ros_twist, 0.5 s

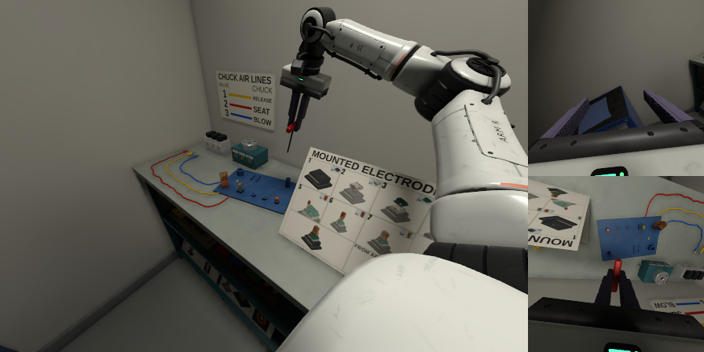R 504 -525 1185, 25 -12 -96, 96 19 22, 15. L 399 490 1340, 94 21 -26, 11 -93 -34, 128. Base. Head -42 34. Camera 136 -59 1375, 62 -55 -56, -67 -74 0

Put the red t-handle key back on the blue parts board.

right_twist: {linear: {x: 0.059, y: -0.065, z: -0.149}, angular: {x: 0.17, y: 0.45, z: 0.38}}
right_gripper: {position: 0.000}
left_twist: {linear: {x: 0.000, y: 0.000, z: 0.000}, angular: {x: 0.00, y: 0.00, z: 0.00}}
left_gripper: {position: 0.128}
cmd_vel: {linear: {x: 0.000, y: 0.000}, angular: {z: 0.000}}
head: {pan: 0.00, tilt: 0.00}
